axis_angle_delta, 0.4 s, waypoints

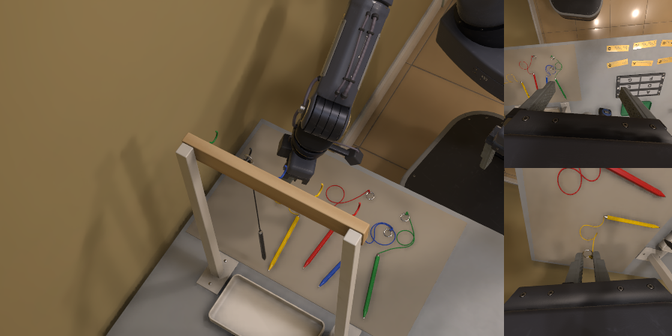R 632 -239 102, 16 -27 -95, 86 50 0, 17. L 504 140 326, 0 0 -100, 0 100 0, 110. Camera 1180 263 1422, -33 -37 -87, -66 75 -6

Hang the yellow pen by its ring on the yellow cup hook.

right position: 2.5 1.0 9.7; rotation: -0.40 -0.30 0.86 16.2; gripper: 1.3
left position: 0.0 0.0 0.0; rotation: -0.13 -0.99 0.00 0.1
